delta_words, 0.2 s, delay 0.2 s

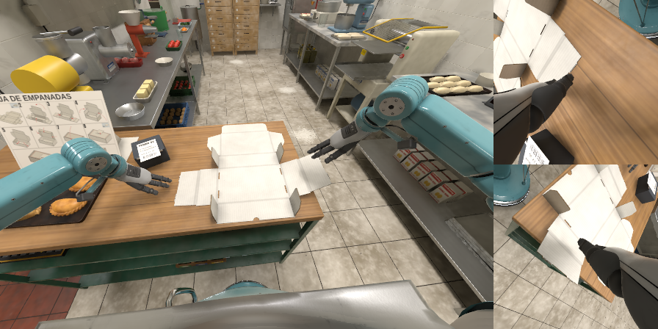R 324 378 385, 52 79 31, -85 49 19, 31, tips 55 104 74, 27 144 97, 4 155 100. L -390 487 322, -57 79 21, -81 -49 -33, 30, tips 55 -104 74, 27 -143 97, 4 -154 102. Base. Camera 558, 0 76 65, 100 0 0

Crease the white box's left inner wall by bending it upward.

R left 11 down 4 tipnear 1 tipleft 1t500500500i500500499m500500500 L right 1 down 2 open 1t500500500i500500500m500500500 B500500500
